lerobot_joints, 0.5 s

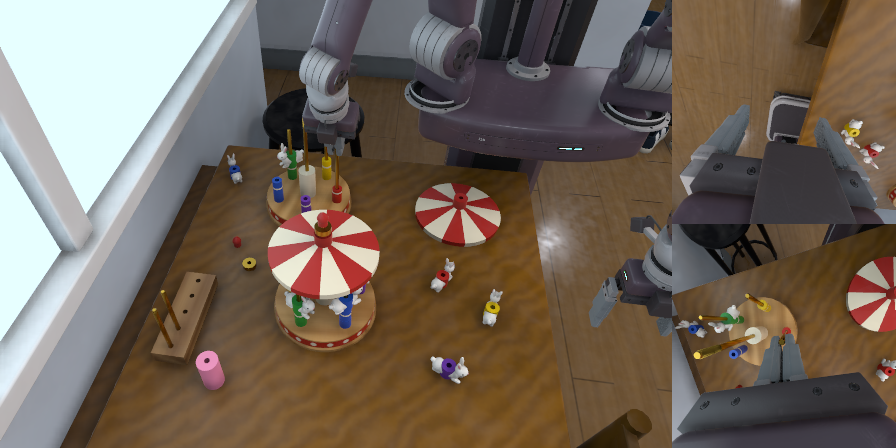R joints 45 3 32 120 -19 42 -24, 181 -378 189, -34 3 -94, 8 100 0, 7. L joints -6 30 27 90 0 34 6, 467 144 126, 0 0 -100, 0 -100 0, 94. Torso joints 702. Base. Camera 982 -248 829, -67 -11 -73, -16 99 0
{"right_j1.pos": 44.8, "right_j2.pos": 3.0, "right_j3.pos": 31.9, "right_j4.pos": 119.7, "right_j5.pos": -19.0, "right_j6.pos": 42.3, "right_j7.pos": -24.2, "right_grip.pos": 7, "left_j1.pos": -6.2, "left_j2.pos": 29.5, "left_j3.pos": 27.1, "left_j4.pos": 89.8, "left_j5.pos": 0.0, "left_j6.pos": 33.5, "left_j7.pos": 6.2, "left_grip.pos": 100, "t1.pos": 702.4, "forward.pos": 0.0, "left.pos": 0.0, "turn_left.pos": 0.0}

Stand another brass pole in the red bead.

{"right_j1.pos": 44.9, "right_j2.pos": 4.5, "right_j3.pos": 33.3, "right_j4.pos": 119.2, "right_j5.pos": -20.0, "right_j6.pos": 39.9, "right_j7.pos": -23.0, "right_grip.pos": 0, "left_j1.pos": -6.2, "left_j2.pos": 29.5, "left_j3.pos": 27.2, "left_j4.pos": 89.9, "left_j5.pos": 0.0, "left_j6.pos": 33.5, "left_j7.pos": 6.2, "left_grip.pos": 100, "t1.pos": 702.5, "forward.pos": 0.0, "left.pos": 0.1, "turn_left.pos": 0.0}
